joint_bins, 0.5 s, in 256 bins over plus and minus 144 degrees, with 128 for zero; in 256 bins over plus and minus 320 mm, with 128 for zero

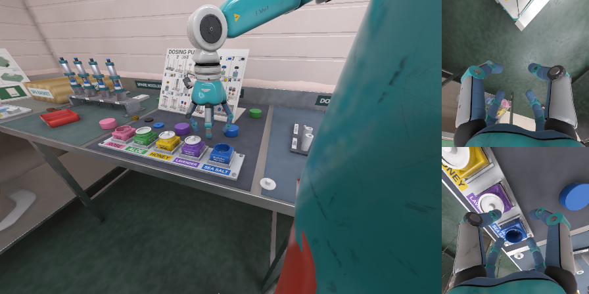R joints 64 82 -80 122 -98 69 21, 364 -353 86, 0 -1 -100, -82 -57 0, 63, tips 0 -38 123, 38 0 123, 0 38 124, -38 0 123. L joints 73 64 -75 132 -97 82 -97, 334 218 137, 1 0 -100, -100 1 -1, 59, tips 0 36 123, 36 0 123, 0 -36 123, -36 0 123. Torso joints 486. Base. Head -54 34. Camera 127 -72 275, 48 -67 -57, -81 -58 0

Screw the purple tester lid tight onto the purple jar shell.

133 118 130 101 135 133 70 128 128 128 128 128 128 128 128 128 128 128 128 128 128 128 128 128 128 128 128 121 128 128 128 128 128 128 128 128 128 128 128 128 128 128 128 128 128 128
